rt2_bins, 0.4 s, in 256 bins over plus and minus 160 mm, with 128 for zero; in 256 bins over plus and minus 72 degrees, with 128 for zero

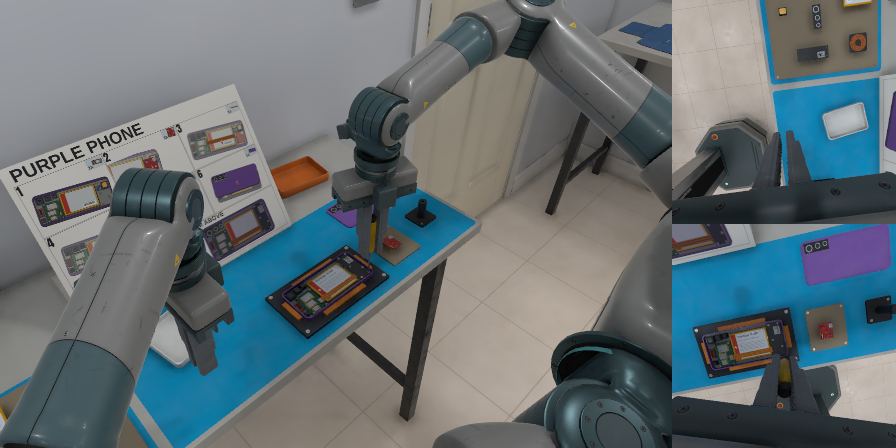R 497 40 930, 1 0 -100, -36 -93 0, 14. L 476 391 976, 0 0 -100, 100 0 0, 9. Base. Camera 83 537 1545, 53 -53 -66, -70 -71 0

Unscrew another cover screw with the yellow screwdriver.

0 128 128 128 128 128 215 255 128 128 128 128 128 128 236 128 128 128
